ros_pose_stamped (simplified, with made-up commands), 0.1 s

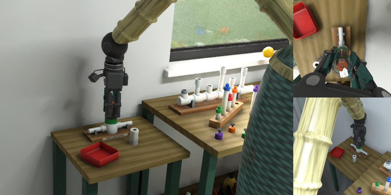R 778 8 95, 0 0 -100, 89 -46 0, 38. Camera -259 755 646, 70 -61 -36, -63 -77 7
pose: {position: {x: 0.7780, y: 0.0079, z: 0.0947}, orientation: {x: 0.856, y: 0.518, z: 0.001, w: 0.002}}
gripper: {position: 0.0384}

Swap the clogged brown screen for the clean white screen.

pose: {position: {x: 0.7789, y: 0.0074, z: 0.0944}, orientation: {x: 0.713, y: 0.701, z: 0.005, w: 0.000}}
gripper: {position: 0.0327}
